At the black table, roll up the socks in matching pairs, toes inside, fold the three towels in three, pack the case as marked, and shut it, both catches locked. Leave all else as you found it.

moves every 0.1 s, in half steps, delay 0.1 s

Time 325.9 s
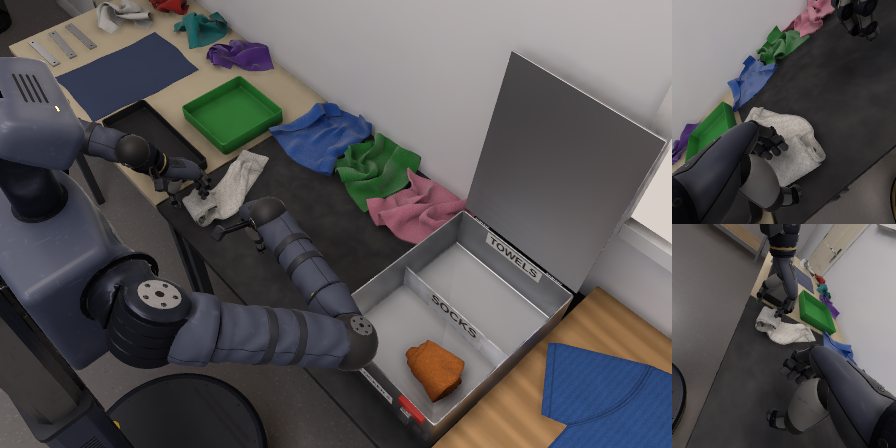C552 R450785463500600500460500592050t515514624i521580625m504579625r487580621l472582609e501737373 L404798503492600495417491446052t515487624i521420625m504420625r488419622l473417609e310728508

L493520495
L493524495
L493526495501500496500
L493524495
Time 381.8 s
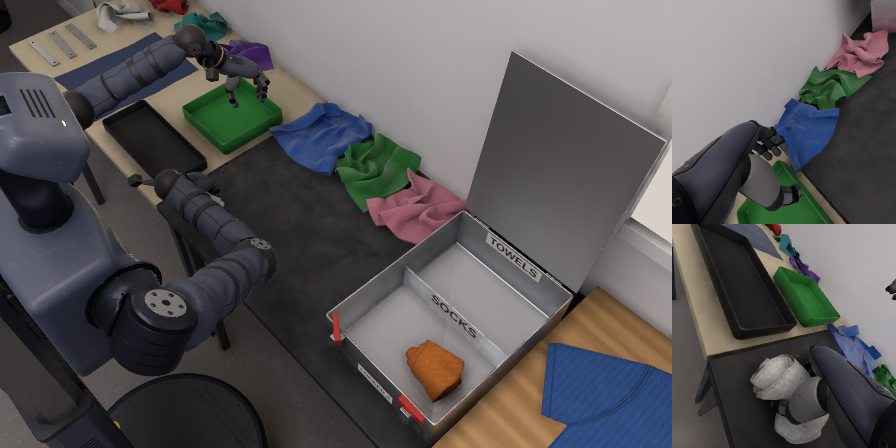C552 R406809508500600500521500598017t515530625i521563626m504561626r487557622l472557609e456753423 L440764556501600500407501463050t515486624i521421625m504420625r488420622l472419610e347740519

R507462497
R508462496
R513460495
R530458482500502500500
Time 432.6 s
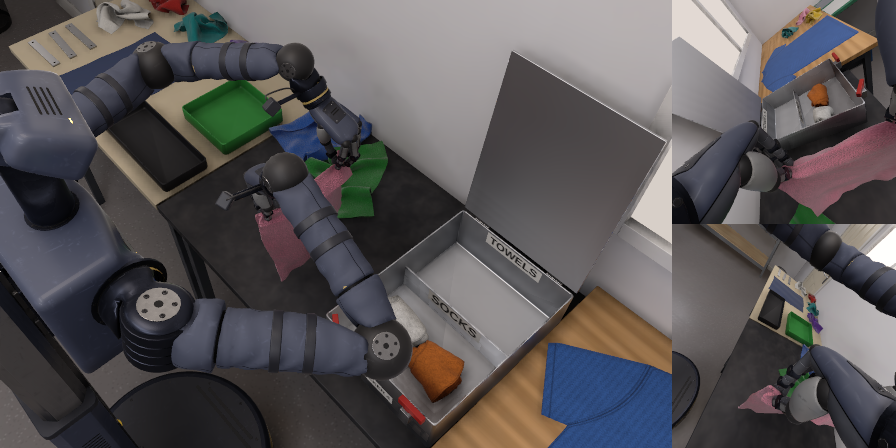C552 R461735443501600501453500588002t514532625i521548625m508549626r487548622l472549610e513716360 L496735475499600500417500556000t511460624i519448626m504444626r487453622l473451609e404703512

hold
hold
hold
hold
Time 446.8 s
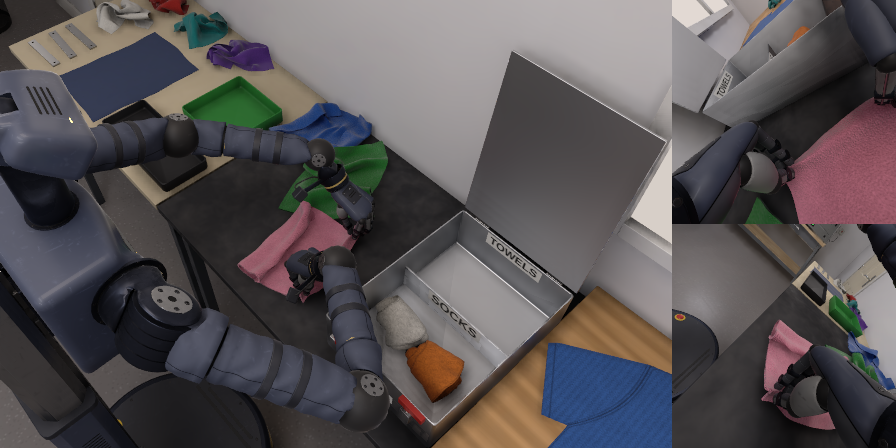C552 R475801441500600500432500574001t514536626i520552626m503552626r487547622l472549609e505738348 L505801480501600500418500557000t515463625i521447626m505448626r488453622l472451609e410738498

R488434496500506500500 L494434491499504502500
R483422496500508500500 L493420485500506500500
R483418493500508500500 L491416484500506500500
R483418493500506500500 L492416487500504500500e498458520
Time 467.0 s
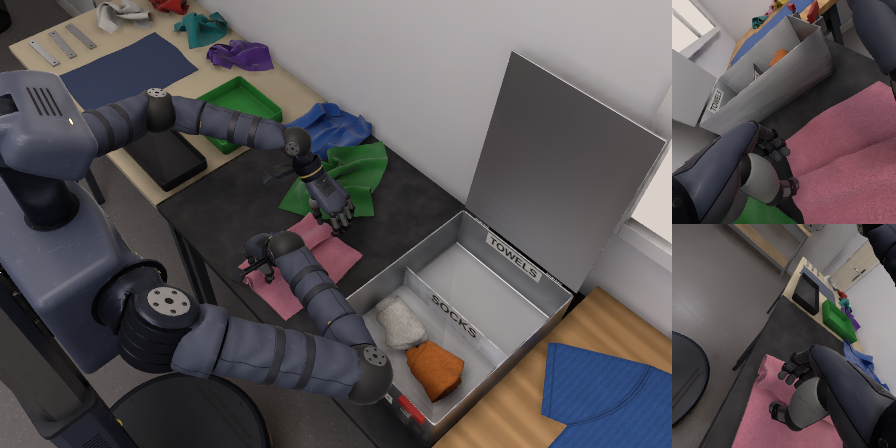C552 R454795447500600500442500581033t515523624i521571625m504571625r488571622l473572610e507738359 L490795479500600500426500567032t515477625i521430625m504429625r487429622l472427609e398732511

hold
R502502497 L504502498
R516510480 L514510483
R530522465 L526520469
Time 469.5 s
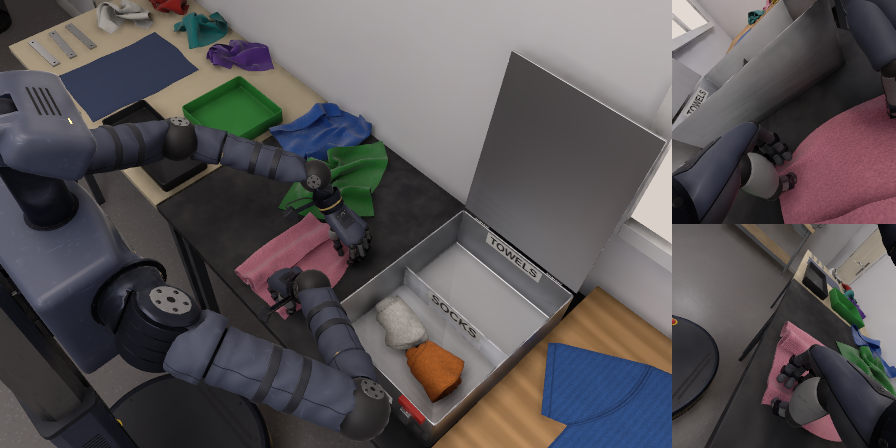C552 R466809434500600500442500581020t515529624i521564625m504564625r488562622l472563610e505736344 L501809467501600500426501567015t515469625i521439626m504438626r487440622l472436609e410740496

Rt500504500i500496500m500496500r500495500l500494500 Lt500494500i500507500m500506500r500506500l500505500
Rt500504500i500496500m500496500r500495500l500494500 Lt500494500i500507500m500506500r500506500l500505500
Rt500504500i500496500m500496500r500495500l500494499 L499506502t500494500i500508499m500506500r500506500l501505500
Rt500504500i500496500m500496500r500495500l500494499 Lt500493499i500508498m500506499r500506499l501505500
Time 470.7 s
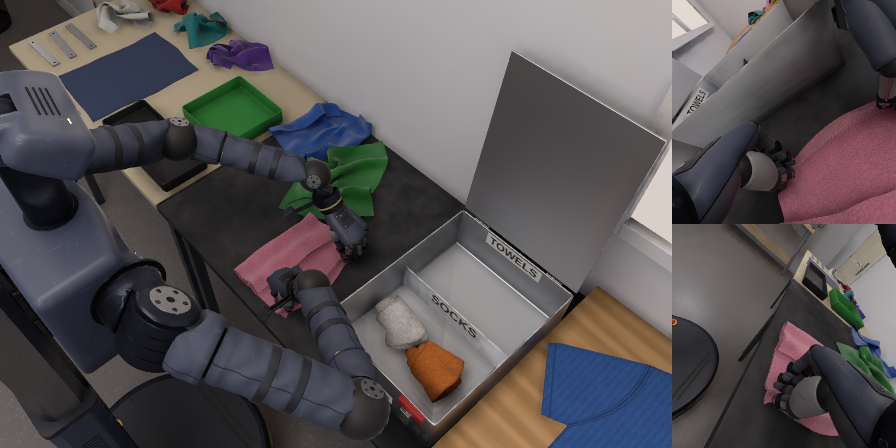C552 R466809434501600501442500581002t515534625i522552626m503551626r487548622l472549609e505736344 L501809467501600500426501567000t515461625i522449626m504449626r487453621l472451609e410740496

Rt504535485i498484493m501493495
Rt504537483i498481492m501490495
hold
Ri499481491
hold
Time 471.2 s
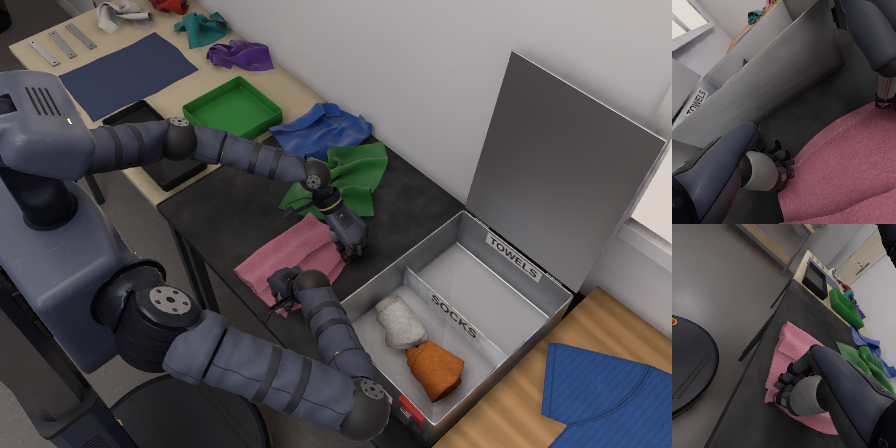C552 R466809434501600501442500581000t514537626i521553626m503552626r487548622l472549609e505736344 L501809467501600500426501567000t514461625i521449626m504449625r487453621l472451609e410740496

hold
hold
Ri495481492
hold
hold
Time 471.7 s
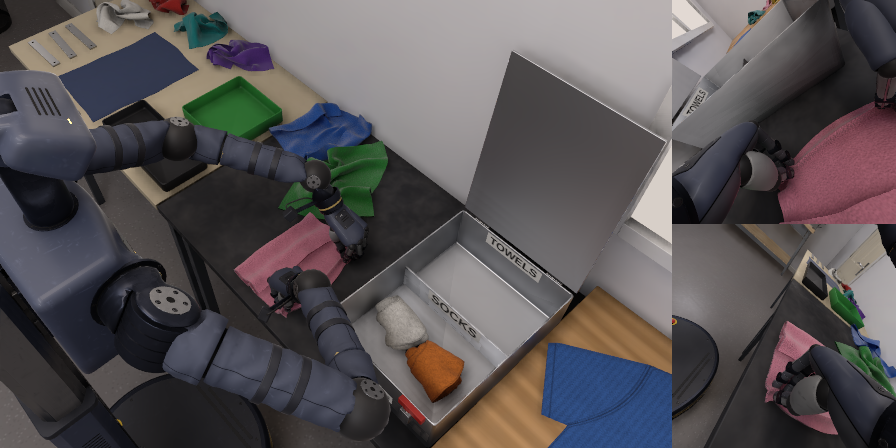C552 R466809434501600501442500581000t514538625i524553626m503553626r487548622l472549609e505736344 L501809467500600500426501567000t514461625i521449626m504449625r487453621l472451609e410740496

Rt505536483
hold
Rm502489495
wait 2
Rm500489494
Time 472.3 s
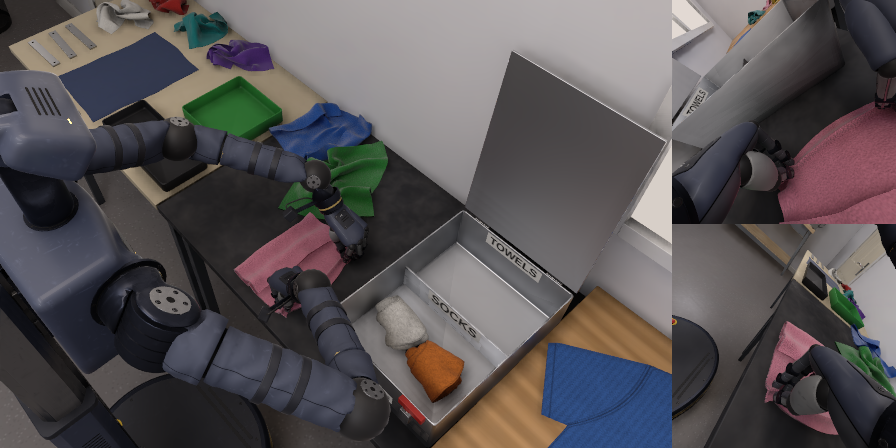C552 R466809434501600501442500581000t515538625i524553626m505552626r487548622l472549609e505736344 L501809467500600500426501567000t514461625i521449626m504449625r487453621l472451609e410740496

R501500498 L502500501
R502490497 L502490501
R502482497 L503480500
R501474498e506482495 L504474498
R500478497 L501478498
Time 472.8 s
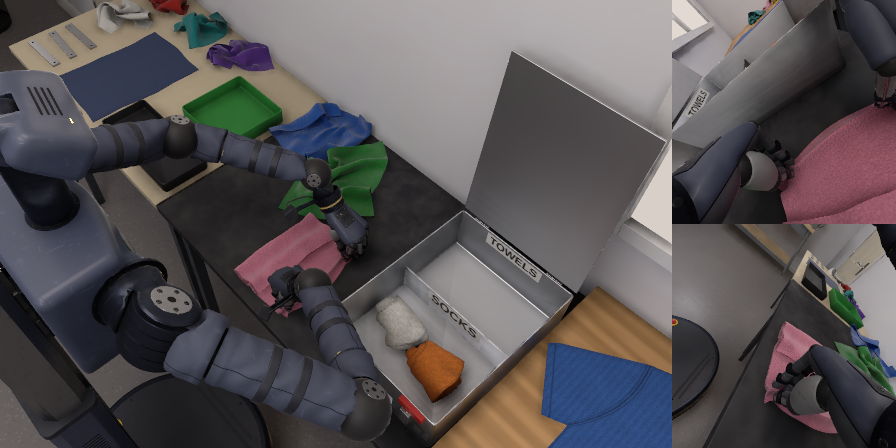C552 R466807433500600500442500581000t514538625i524553626m504552626r487548622l472549609e505735343 L501807467500600500426500567000t514461625i521448626m504449625r487453621l472451609e410739497

L500488500
R498498499
hold
hold
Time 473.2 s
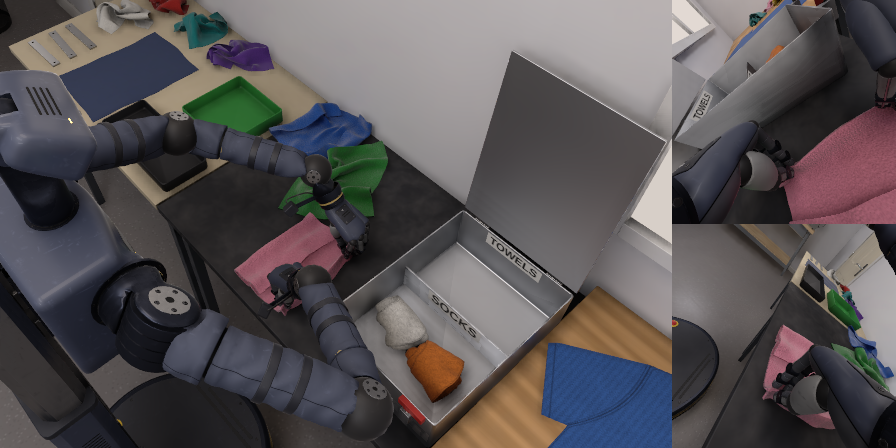C552 R466805433500600500442500581000t514539625i524553627m504552626r487548622l472549609e506733343 L501804467500600500426500567000t514461625i521448626m504449625r487453621l472451609e410737498

hold
hold
hold
hold
hold
hold
hold
hold
hold
Ri495480491
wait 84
R493490507492496494500 L497488505493504493500
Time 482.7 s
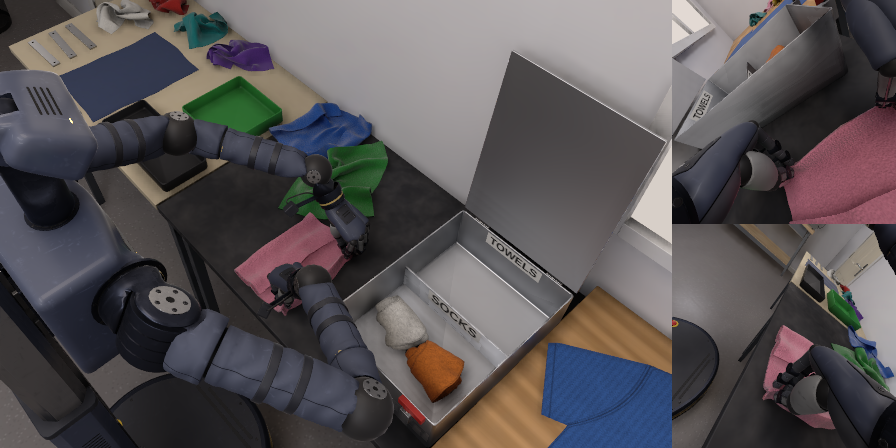C552 R466805433500600500442500581000t514539625i523554627m504552626r487548622l472549609e506733343 L501805467500600500426500567000t514461625i521448626m504449625r487453621l472451609e410737498

R488480514482492487500 L490478510486506485500
R484474520479494485500 L484478520482504480500
R481476523479498485500 L481480523481502482500e453520528
R477480526480500484500 L477482526481500482500e449520528
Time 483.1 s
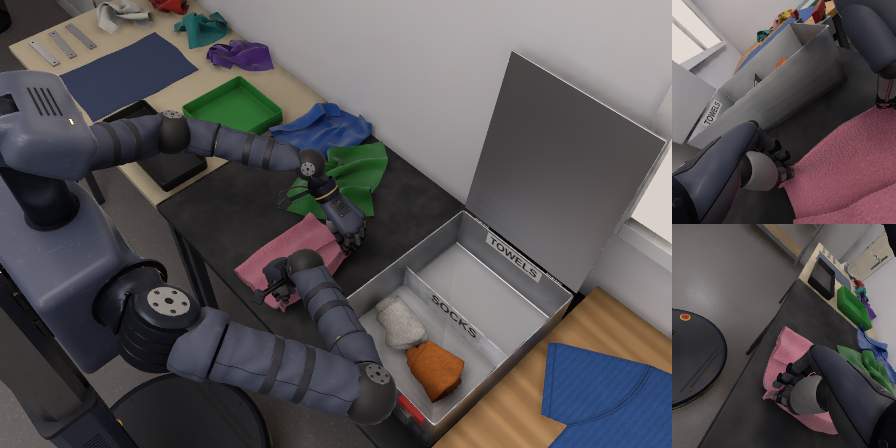C552 R465801435507599490439512578000t514539625i523553627m504552626r487548622l472549609e508733351 L500801468509599492429512569000t514461625i521448626m504448626r487453621l472451609e404740502

R475484526478500482500 L477484526481500482500
R472488529478500482500 L475488529481500482500
R469492534480500484500 L474492531481500482500
R468496536479500485500 L472498534481500482500
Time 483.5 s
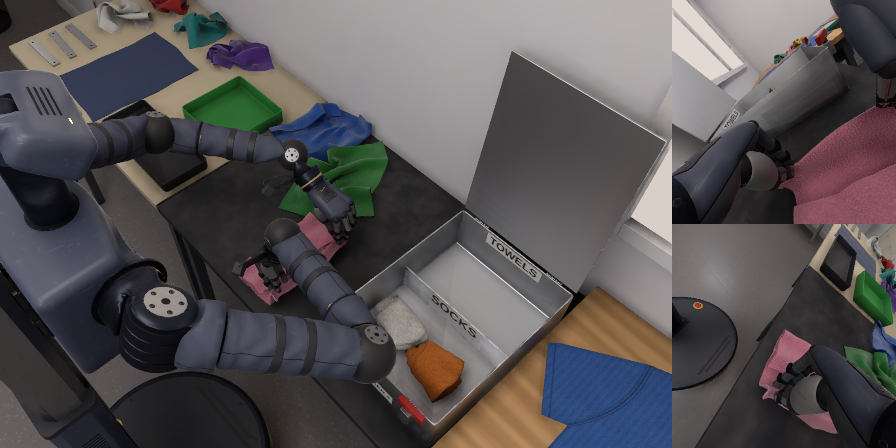C552 R460798440520595475442531575000t514539625i523553627m504552626r487548622l472549609e508734369 L496797473522595478432531566000t514461625i521448626m504448626r487453621l472451609e393745507

R469502534479500485500 L472502534482500480500
R470506533480500484500 L473508532482500480500
R470510533480500484500 L474512531481500482500
R471514531479500485500 L475516529481500482500
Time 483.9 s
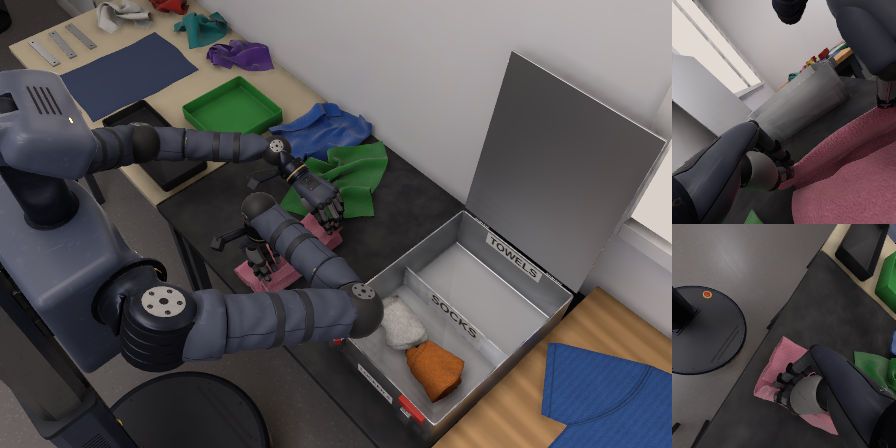C552 R454798447530587461447549569000t514539625i523553627m504552626r487548622l472549609e503735389 L490797480536587466438549561000t514461625i521448626m504448626r487453621l472451609e383753506

R473518528480500486500 L476520527483500483500
R476522524488500489500 L480522522488500486500
R479524520495500494500 L486524517493500493500
R485524514497500498500e480506525 L489524512
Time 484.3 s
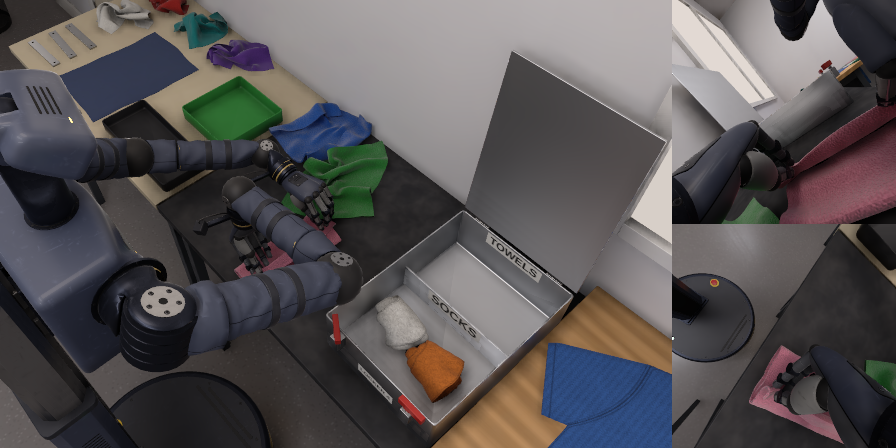C552 R448801453539578450453563561000t513539625i523553627m504552626r487548622l472549609e495736405 L485801485546577456444563554000t514461625i521448626m504448626r487453621l472451609e379760502

R490524510 L493522510
R494516505 L497516505
hold
hold
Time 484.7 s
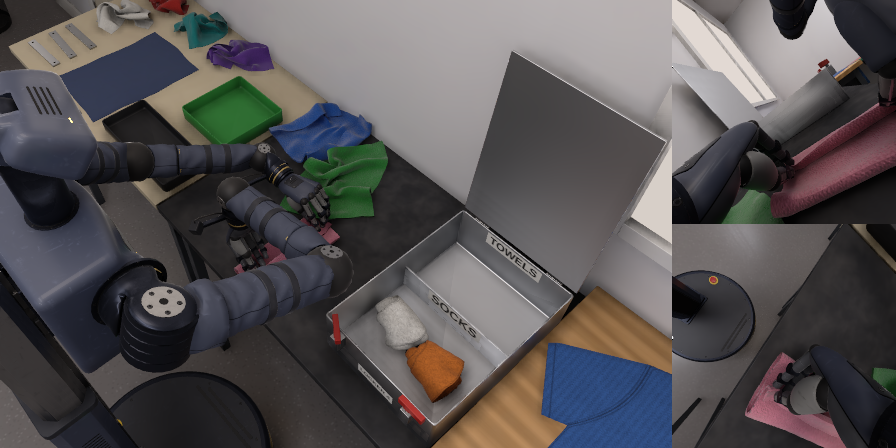C552 R446805455540576449453565560000t513539625i523553627m504553626r487548622l472549609e492738409 L483805487547576455445565553000t514461625i521448626m504448626r487453621l472451609e379762500

hold
hold
hold
hold
hold
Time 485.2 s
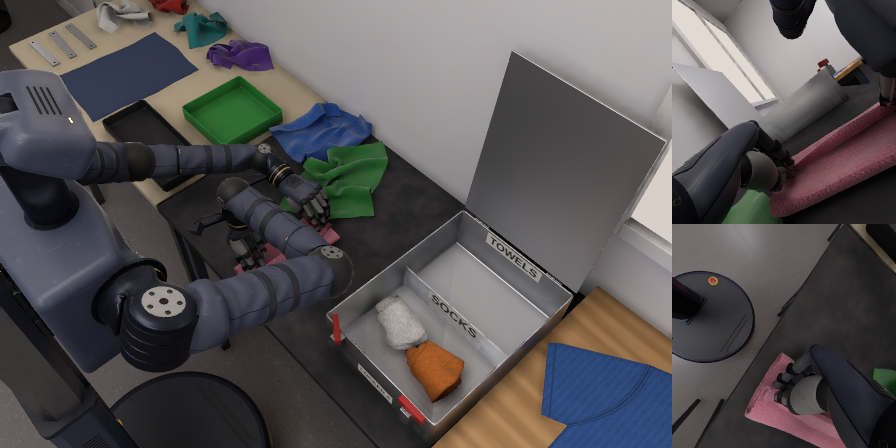C552 R446805455540577449453564561000t513539625i523553627m504553626r487548622l472549609e492738408 L483805487546576455445564553000t514461625i521448626m504448626r487453621l472451609e379761500

R500500500
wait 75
R500502503513500509500 L499500502511502512500e498482520
R502502504525500520500t505527488i497486494m501493496r500503500l500504500 L498498503521502522500t504473487i499515493m500506496r500497501l499497501
R502502504530500523500t503508496i498499498m500504498r500510500l499508501 L498496503526500525500t502492496i500500499m500496499r500492500l498490501
R499500504530500523500t502491499i499510500m500513500r500513500l500518500 L496500502528500527500t501509499i499494498m500487500r499482502l499484500
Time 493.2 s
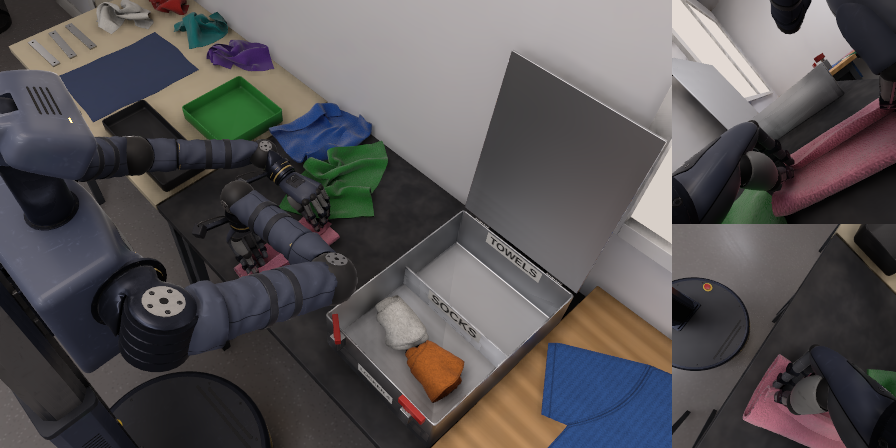C552 R446806456534583456449555566000t513539625i523554627m504553626r487548622l472549609e495739403 L483806488540583461441556558000t514461625i522448626m504448626r487452621l472451609e379758504

R493500507530500523500t502487500i498510499m500511499r500514500l500514500 L491500506528500527500t500513500i499486500m500489500r500487500l500487500
R492500511531500522500t502485500i499512499m500509500r500510500 L489500512526500525500t501514500i499486499m500489500r501492499e510450531
R488502514530500523500t500493500i499506499m500503499l501505499 L488500514526500525500t500507500i500491500m500496500r501496499l501495500
R487500515528500522500t500499500i500502500m500501500 L487500515525500527500t500502500i500498500
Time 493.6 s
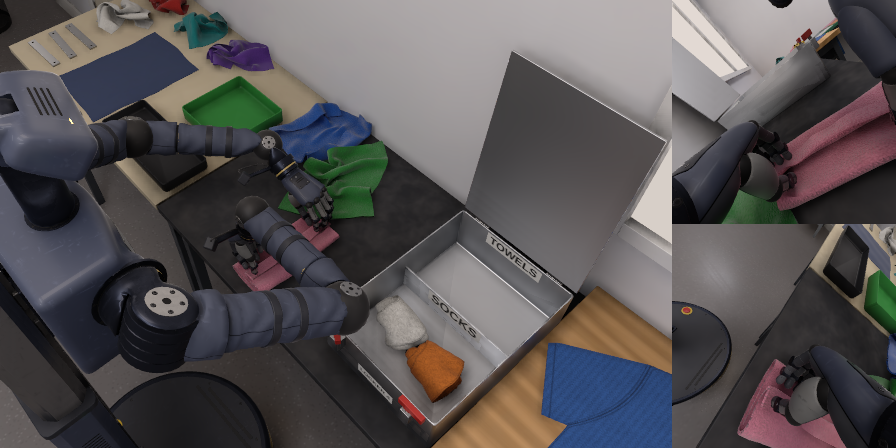C552 R444806459519595476441530575022t515528624i521564625m504565625r487564622l472566610e499743391 L481806490522595479432531567021t515472624i521435625m504435625r487437622l471435610e380749511

R486500517528500519500 L484500516524500524500t500499500i500501500
R485500519525500517500 L485498519521500522500r500499500
R482498519519500515500 L482498522517500517500
R481498521515500513500 L482496522514500515500i500501500
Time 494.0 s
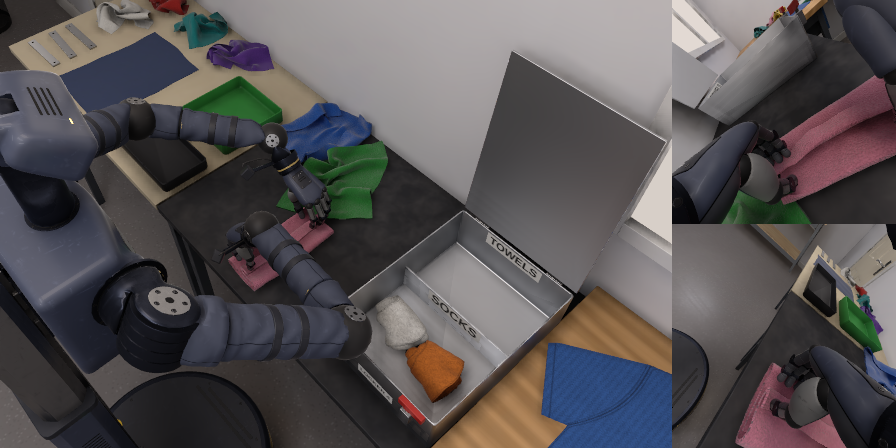C552 R441806463504600496439506579025t515527624i521566625m504566625r487566622l473569609e499747382 L477806494504600496428506570025t515473624i521433625m504433625r488434621l472432610e383741514

R480496522511500508500 L478496524510500510500
R478494524507500505500t499501500 L478494524
R480486522502502501500 L480486522i500501500
R484476520497502498500e498488530 L483476517498500499500
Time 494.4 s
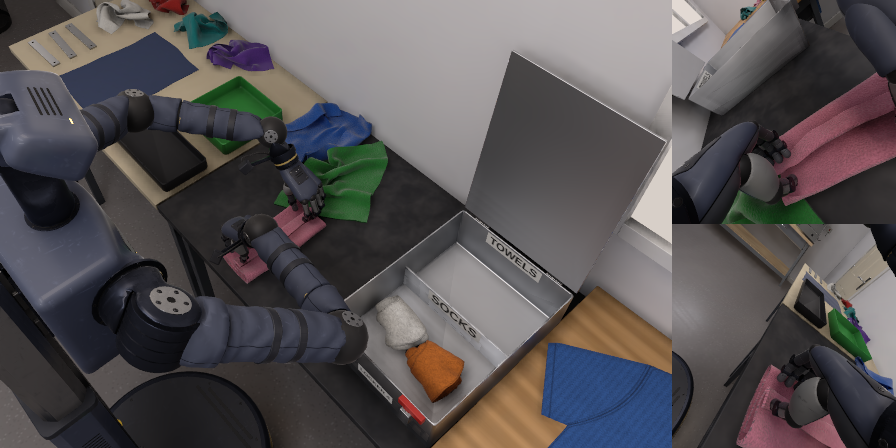C552 R436805468497600504438495579025t515527624i521566625m504566625r487566622l473569609e498750383 L472805499497600503428496570024t515473624i521433625m504433625r488433621l472432610e382737517

R488466514495500497500 L488464514495500497500
R492458509493498495500 L492456509493500495500e483480515
R495450504495500497500 L497450505495500497500
R499448502 L499450502
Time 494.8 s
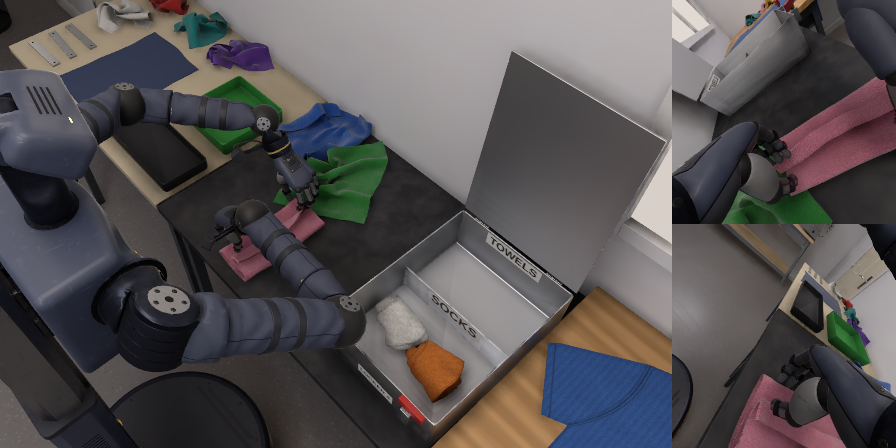C552 R433799471499600501439499579024t514528624i521566625m504566625r487566622l473569609e497747389 L469799502499600501428499570024t515473624i521434625m504434625r488433621l472432610e377734519

R498466499t501500500 L500468500
hold
hold
L500500500
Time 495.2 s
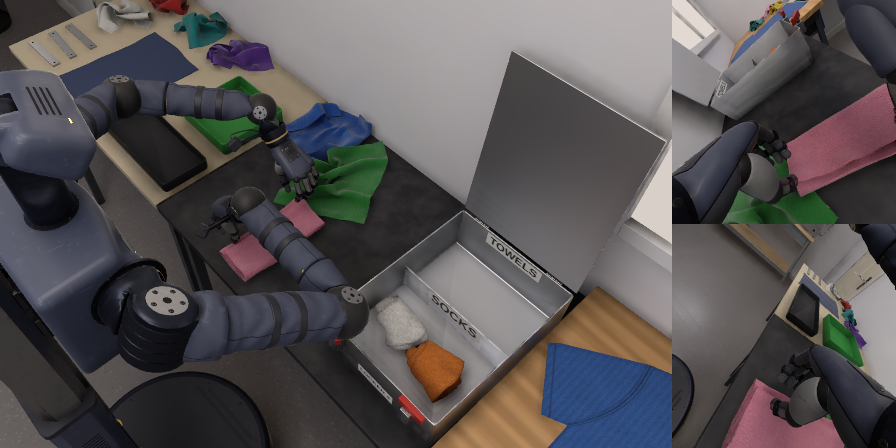C552 R433792471500600500439500579024t515528624i521566625m504566625r487566622l473569609e499743391 L469792502500600500428500570024t515473624i521434625m504434625r488433621l472432610e376731521

hold
R500500500
Re510476507
Re519454515
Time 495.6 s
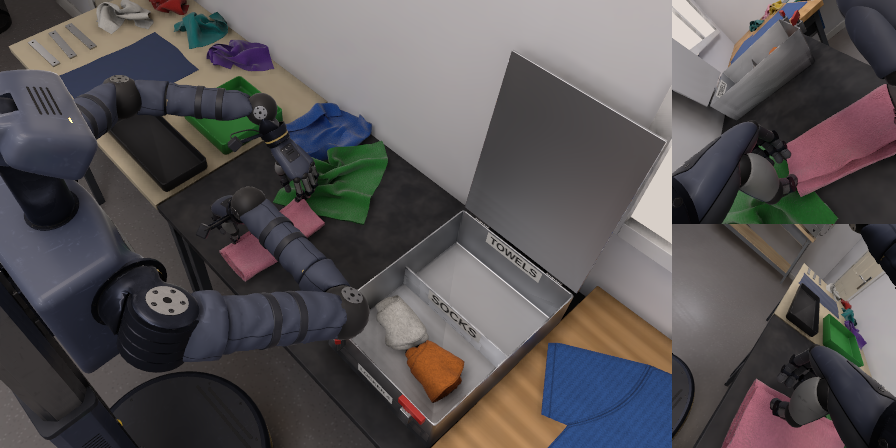C552 R433792471500600500439500579024t515528625i521566625m504566625r487566622l473569609e499743391 L469792502500600500428500570024t515473624i521434625m504434625r488433621l472432610e376731521

Re519446518
Re516446519
Re511456515 L500498500
hold
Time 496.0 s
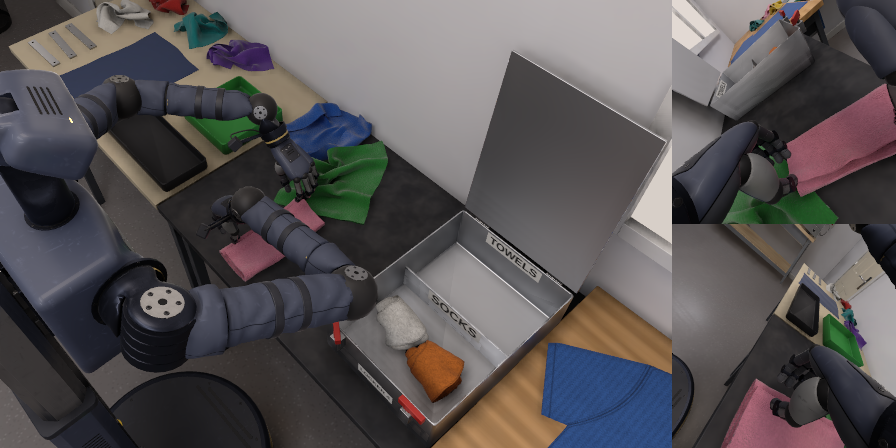C552 R433792471500600500439500579024t515528625i521566625m504566625r487566622l473569609e502733394 L469792502500600500428500570024t515473624i521434625m504434625r488433621l472432610e376731521

hold
hold
R508504491509510504500t500497500i500503500m500503500r500504500l500503500 L494474515500498500500
R517508483519520508500t500488500i500511500m500511500r500510500l500511500 L488448531500494500500
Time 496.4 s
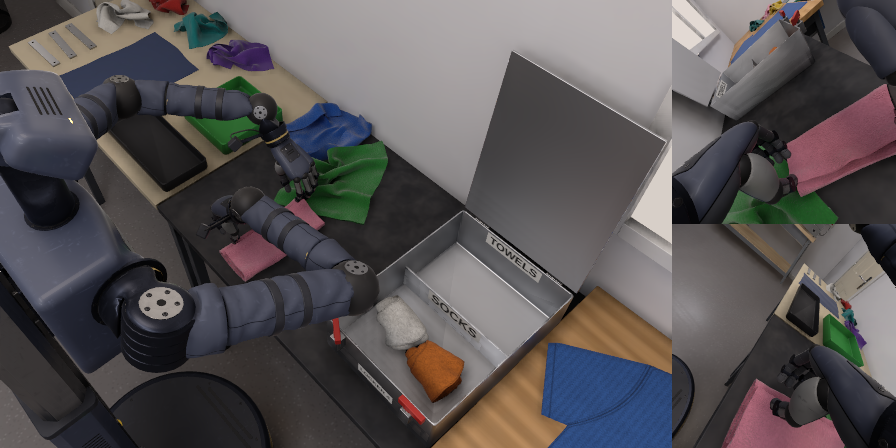C552 R433792471500600501439499580024t515527624i521567625m504567625r487567622l473569609e503730395 L469791503500600500428500570024t515473624i521434625m504434625r488433621l472432610e376731521

R519510477522524510500t500480500i500519500m500515500r500517500l500519500 L485436539500492500500
R519510477522524510500t500478500i500522500m500518501r500521500l500520499 L485438536500494500500
R520512478522524510500m500516500r500516499 L485438539500494500500e478462514
R519512479521524512500 L485438539500492500500e479466512
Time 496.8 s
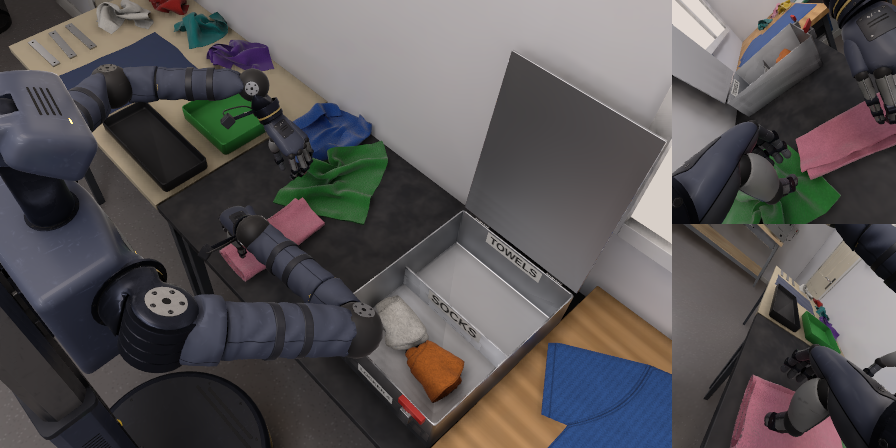C552 R437794467494598517455482587067t515506625i521589626m504585626r487588622l472591608e504740380 L466778511500600500425500566024t515473624i521434625m504434625r488433621l472432610e372726524

R518512478521524512500l500501500 L484438540500492500500e483470510
R515512479520524509500l500501500 L485444536500494500500
R505514482517528504500 L491462523500496500500
R493514485510532500500
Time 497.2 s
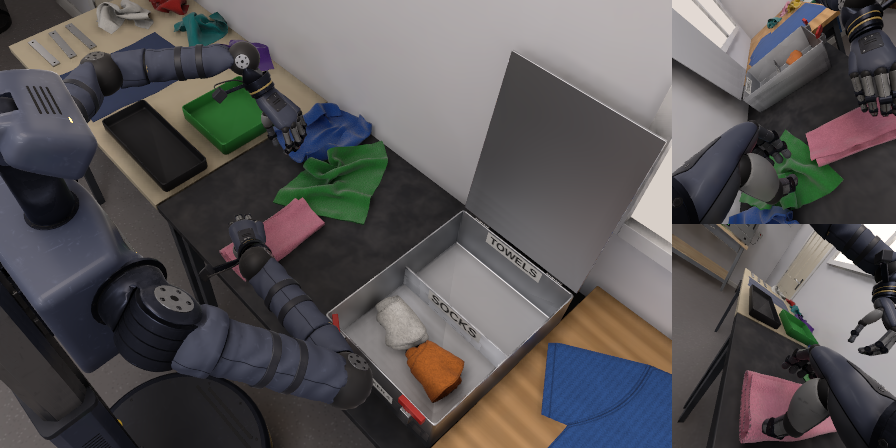C552 R441796464490594533473466590076t515501625i521593626m504593625r487593621l472594607e499751362 L463766519501600500422501562024t515473624i521434625m504434625r488433621l472432610e368719526

R489514488507534500500
R488514489508532499500
R486514488508532499500
R486514488508534499500e429552475
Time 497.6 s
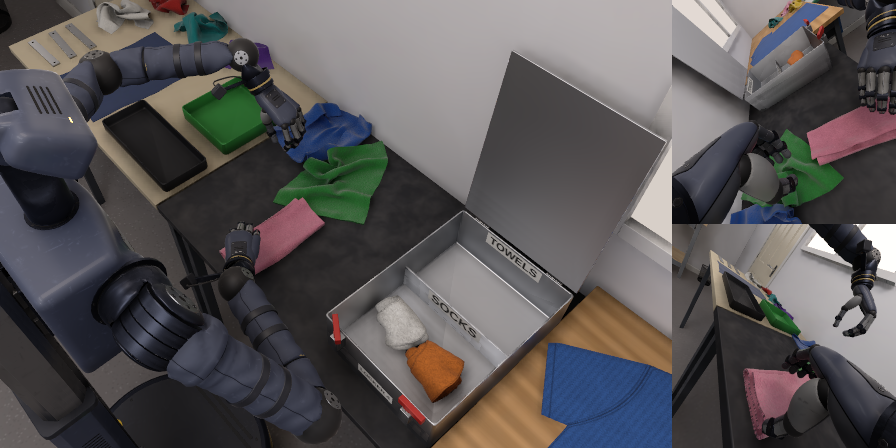C552 R439799461499592540495460592076t515501625i521593626m504593625r487593621l472594607e486765352 L463765519500600500421500562024t515473624i521434625m504434625r488433621l472432610e368718526

R486514488508534499500e428548477
R488514489508534499500
R487514491507532500500
R487512491506532499500
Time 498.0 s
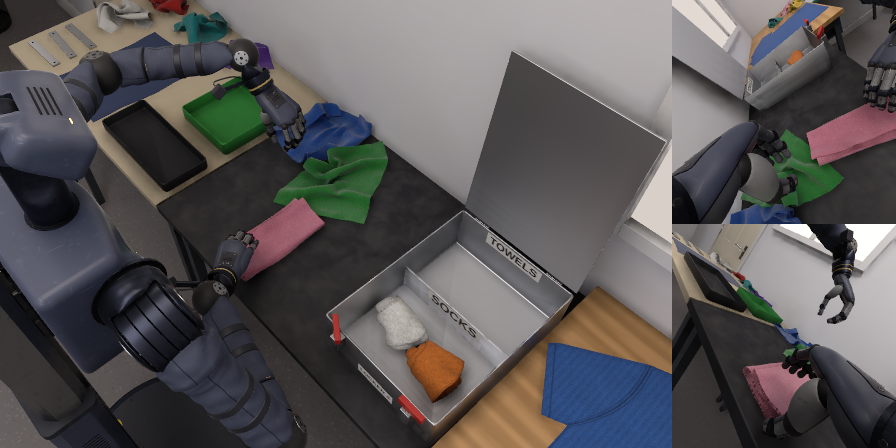C552 R437802459509589544518455588076t515501625i521593626m504593625r487593621l472594607e471775346 L463765519500600500421500562024t515473624i521434625m504434625r488433621l472432610e368719526

R487510494503532500500
R487506501500530500500
R488504506498528499500
R490504508497528500500
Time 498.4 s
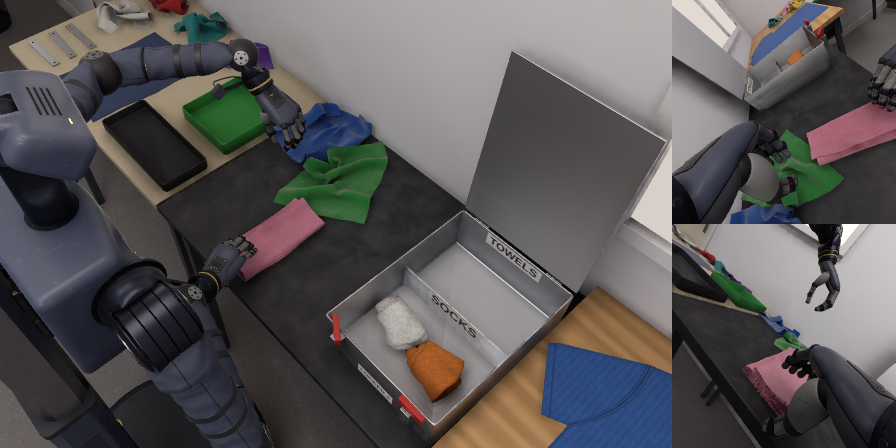C552 R434804458519589542537454581076t515501625i521593626m504593625r487593621l472594607e455782345 L463765519500600500421500562024t515473624i521434625m504434625r488433621l472432610e368719526

R489506505497528500500
R488506506497528500500e446512528
R488506506497528500500
R488504506497528500500
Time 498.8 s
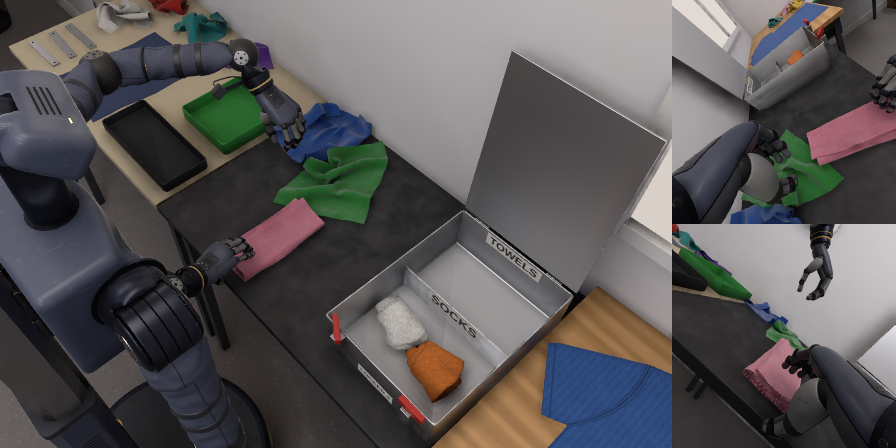C552 R432805459527590536553455572076t515501625i521593626m504593625r487593621l472594607e442785350 L463765519500600500421500562024t515473624i521434625m504434625r488433621l472432610e368718526

R489504505498528503500
R489506505498526503500
R493512503497516500500
R499520502
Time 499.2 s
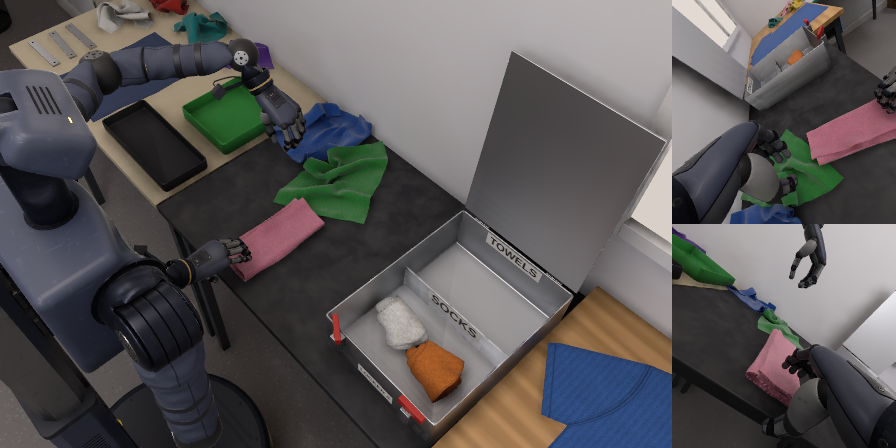C552 R430806460531591529567458561076t515501625i521593626m504593625r487593621l472594607e430787356 L463765519500600500421500562024t515473624i521434625m504434625r488433621l472432610e368718526

R503524500
R501524498
R498524499
R500522500
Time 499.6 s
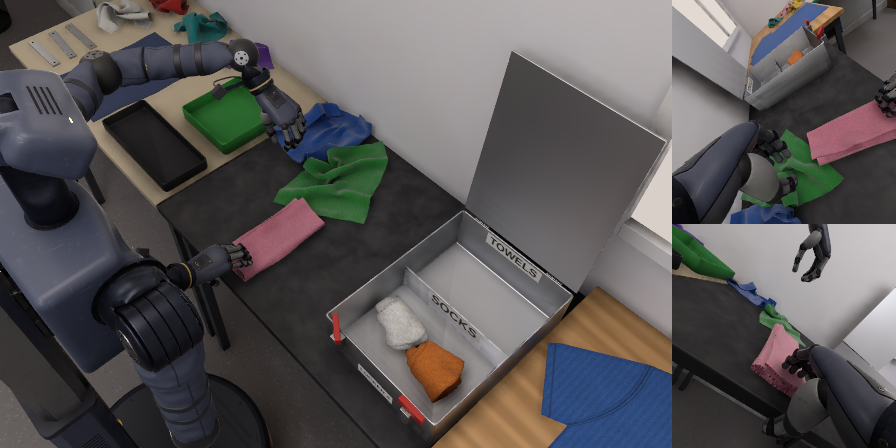C552 R431811460532591528567458561076t515501625i521593626m504593625r487593621l472594607e429787356 L463765519500600500421500562024t515473624i521434625m504434625r488433621l472432610e368718526

R500514500
Ri500499500
Rm500499500
hold
R501502498t500503500i500495500m500495500r500495500l500498501
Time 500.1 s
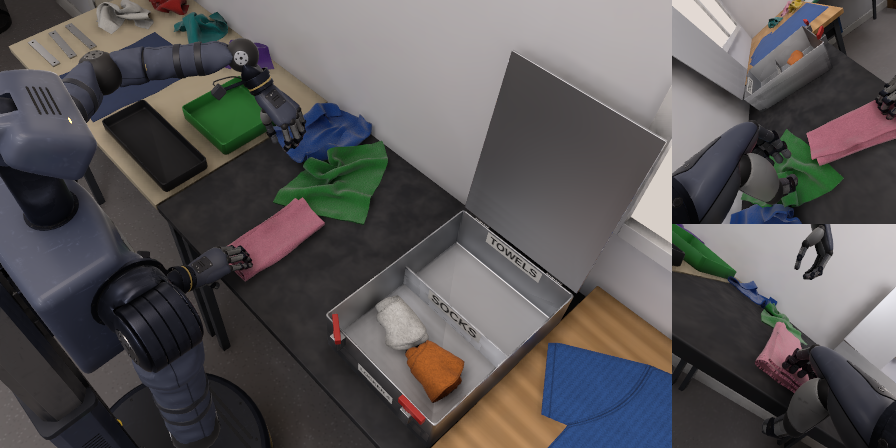C552 R430813460532590528567457561077t515501625i521593625m504593625r487593621l472594607e429787356 L463765519500600500421500562024t515473624i521434625m504434625r488433621l472432610e368718526

R505502489500496500500t500511500i500488500m500488500r500489500l500490502
R510504478500490500500t500507500i500495500m500497500r500495500l500495502e532498471
R513504470499486502500t500501500i500497500m500498500r500497500l500496500
R516504470499486502500t500503500i500494500m500495500r500496500l500497500
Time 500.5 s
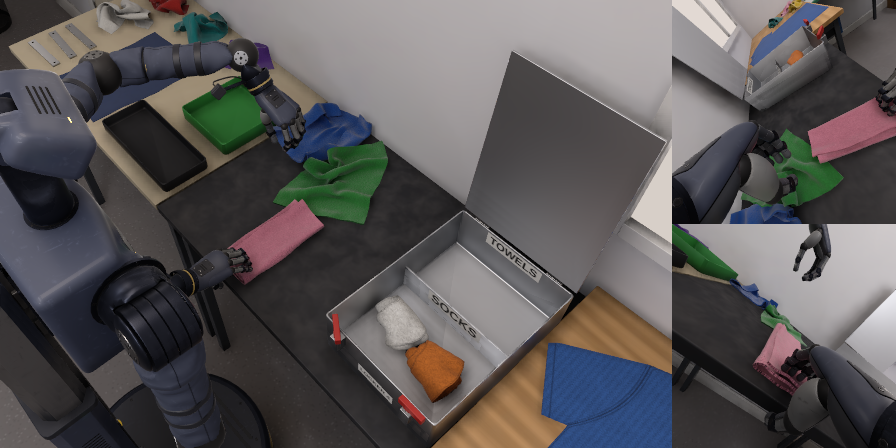C552 R432813457531590530564456563064t515509625i521588625m504588625r487586621l472588609e432786353 L463765519501600500421501562024t515473624i521434625m504434625r488433621l472432610e368718526

R516502470499488502500i500494500m500495500
R515502471497488500500i500494500m500495500
R513502470497486500500t500504499m500498500r500496500l500497500
R513502470499486502500t501515498i499490500m500495500r500496500
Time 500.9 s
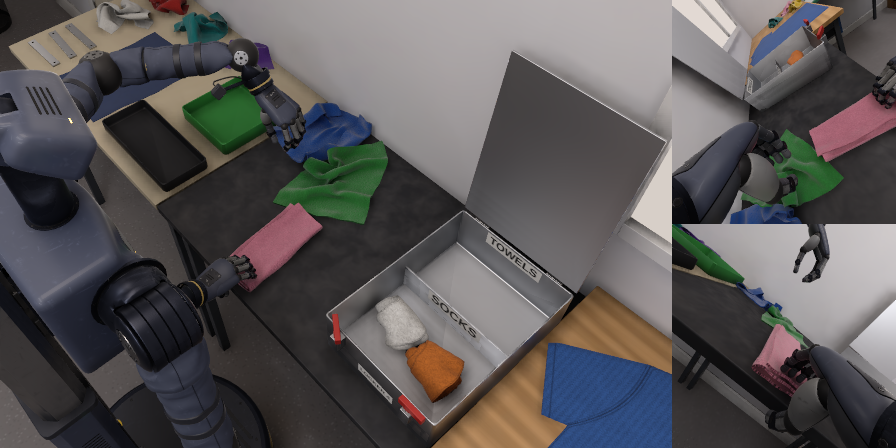C552 R435812452528590533558457569058t515512625i521585625m504585625r487583621l472584609e440785345 L463765519501600500421500562024t515473624i521434625m504434625r488433621l472432610e368719526

R513502470499488502500t500502500i500498500m500499500
R512504469499488502500t499496500i500498500m500498500r500501500l500502500
R510506468497486500500t499492501
R508504467500486500500e541476465
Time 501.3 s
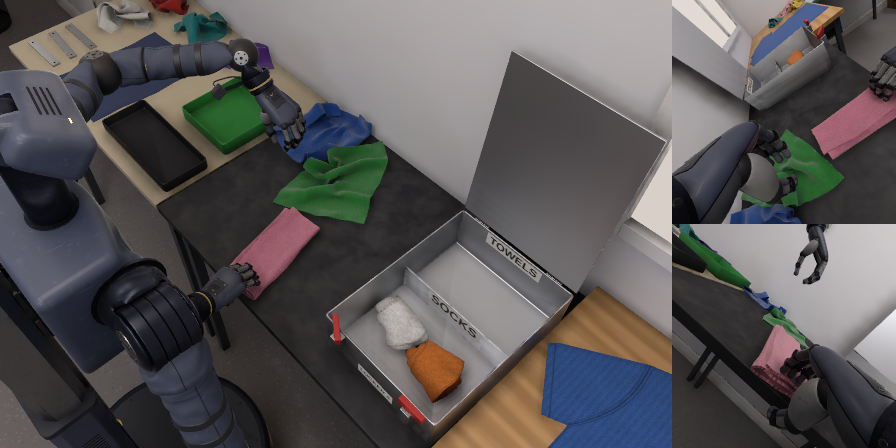C552 R437812446525590536551457574053t515515624i521583625m504583625r487581621l472583609e447781338 L463765519501600500421500562024t515473624i521434625m504434625r488433621l472432610e368719526

R510506468507488497500m499497501
R511510466513488492500i499497500
R511512466516488491500
R508512467517486490500m500497500
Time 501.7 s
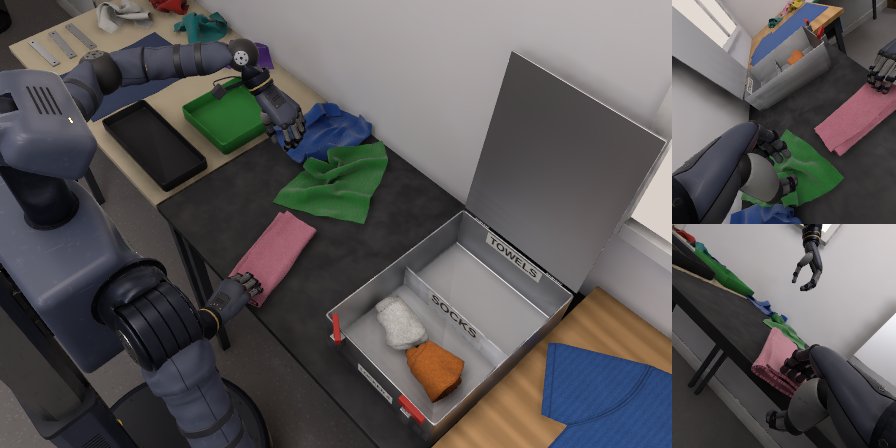C552 R439813440525586544542450576056t515512625i521583625m504582626r487582621l472584609e455776329 L463765519500600500421500562024t515473624i521434625m504434625r488433621l472432610e368718526

R510512468518486491500
R510514468517486493500i500496501
R512514469517488493500
R512512469517488493500i500496500m500496499
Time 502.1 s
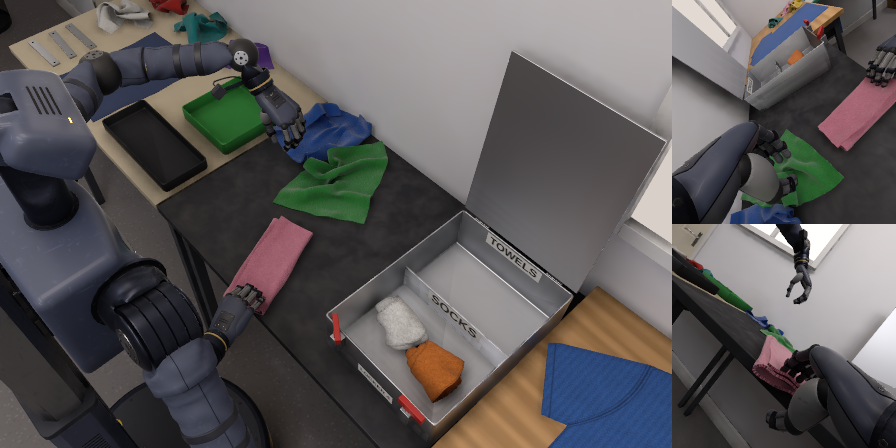C552 R442814434525578558531437571055t515512625i521583626m504582626r487582621l472584609e460770322 L463765519500600500421500562024t515473624i521434625m504434625r488433621l472432610e368718526

R512512472519486494500
R515514474519486494500i500496499
R519514477519486494500r500499500
R521512480518488495500
